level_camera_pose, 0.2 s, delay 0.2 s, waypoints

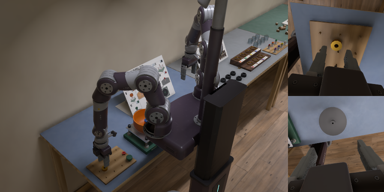R 275 913 1539, 0 100 -1, 70 0 72, 94. L -205 1142 1043, 0 100 0, -66 0 75, 42. Base. Camera 1219, 0 57 82, 100 0 0
R569728635500600499570500572094 L449785511500600500434500575042 B500500500

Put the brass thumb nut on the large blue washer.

R569728635500600500570500572094 L449788511
